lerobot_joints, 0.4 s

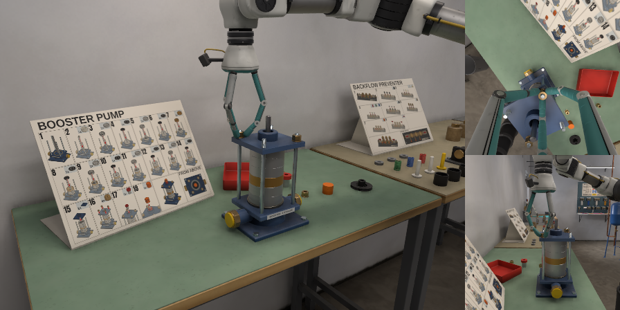R joints 113 -13 -95 69 111 -88 146, 540 254 229, -1 0 -100, 42 -91 0, 14, tips 0 -13 198, 12 7 198, -12 7 199. Torso joints 317. Camera -149 811 458, 75 -58 -31, -61 -79 1
{"j1.pos": 112.9, "j2.pos": -13.4, "j3.pos": -95.5, "j4.pos": 68.8, "j5.pos": 111.3, "j6.pos": -87.9, "j7.pos": 146.0, "grip.pos": 8, "thumb_x.pos": 0.0, "thumb_y.pos": -12.9, "thumb_z.pos": 198.2, "index_x.pos": 11.6, "index_y.pos": 6.8, "index_z.pos": 198.3, "middle_x.pos": -12.3, "middle_y.pos": 7.0, "middle_z.pos": 198.9, "t1.pos": 317.5}

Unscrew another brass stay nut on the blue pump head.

{"j1.pos": 110.4, "j2.pos": -13.0, "j3.pos": -91.9, "j4.pos": 69.1, "j5.pos": 107.5, "j6.pos": -90.6, "j7.pos": 107.5, "grip.pos": 0, "thumb_x.pos": 0.0, "thumb_y.pos": -4.5, "thumb_z.pos": 195.2, "index_x.pos": -1.1, "index_y.pos": -0.4, "index_z.pos": 193.0, "middle_x.pos": 3.1, "middle_y.pos": -0.9, "middle_z.pos": 192.9, "t1.pos": 315.1}
